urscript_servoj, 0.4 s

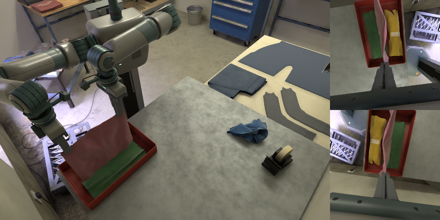R joints 122 62 -105 91 -75 103 -74, 576 -481 259, 0 0 -100, 98 20 0, 3. L joints 119 -18 -99 61 -57 88 -2, 528 -251 259, 0 0 -100, -98 -21 0, 3. Torso joints 658. Base. Camera 1130 -391 887, -58 35 -73, 56 83 -5
servoj([2.1272, 1.0824, -1.8340, 1.5803, -1.3176, 1.7987, -1.2847]) # right
rq_move(250) # right
servoj([2.0846, -0.3228, -1.7345, 1.0613, -0.9871, 1.5408, -0.0265]) # left
rq_move(250) # left
set_torso([0.658])
set_base([0.000, 0.000, 0.0000])

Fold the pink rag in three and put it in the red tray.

servoj([2.1377, 1.0938, -1.8466, 1.5993, -1.3148, 1.7937, -1.2795]) # right
rq_move(249) # right
servoj([2.0870, -0.3211, -1.7332, 1.0798, -0.9863, 1.5330, -0.0116]) # left
rq_move(249) # left
set_base([0.000, 0.000, -0.0001])
